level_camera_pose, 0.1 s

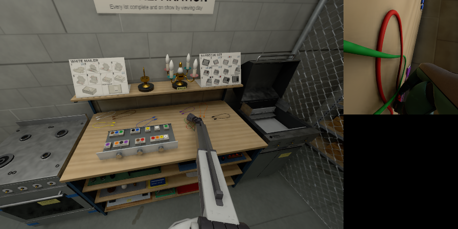R 213 816 980, 40 55 73, -86 -4 50, 0, tips 12 38 123, 16 62 122, 6 37 87, -9 31 78, -18 32 70. Base. Camera 825, 0 61 79, 100 0 0
R553704495540555573414496550000t500500500i500500500m500500500r500500500l500500500 B500500500

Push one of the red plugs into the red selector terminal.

R553704495540556573414496550000t504512495i501493499m500498496r500499496l502499497
